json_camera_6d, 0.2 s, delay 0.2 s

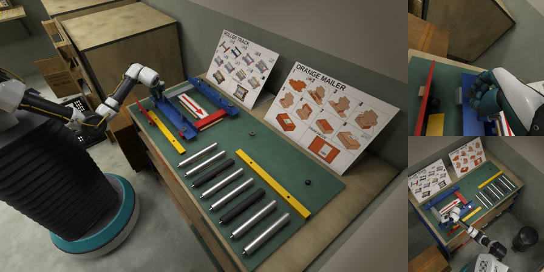R -256 -207 1176, 9 67 74, -12 -73 67, 10, tips 14 34 123, 24 67 126, 5 52 121, -10 43 56, -22 42 51. Base. Camera 757, -6 -68 -73
{"arm": {"position": [-0.256, -0.207, 1.176], "rotation": [-0.989, 0.144, -0.014, -0.116, -0.730, 0.674], "gripper": 0.010, "thumb": [0.014, 0.034, 0.123], "index": [0.024, 0.067, 0.126], "middle": [0.005, 0.052, 0.121], "ring": [-0.010, 0.043, 0.056], "little": [-0.022, 0.042, 0.051]}, "base": [0.000, 0.000, 0.000]}

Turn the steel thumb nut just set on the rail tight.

{"arm": {"position": [-0.260, -0.207, 1.176], "rotation": [-0.990, 0.140, -0.024, -0.119, -0.727, 0.676], "gripper": 0.036, "thumb": [0.017, 0.021, 0.123], "index": [0.025, 0.074, 0.125], "middle": [0.006, 0.072, 0.124], "ring": [-0.010, 0.042, 0.059], "little": [-0.021, 0.039, 0.054]}, "base": [0.000, 0.000, 0.000]}
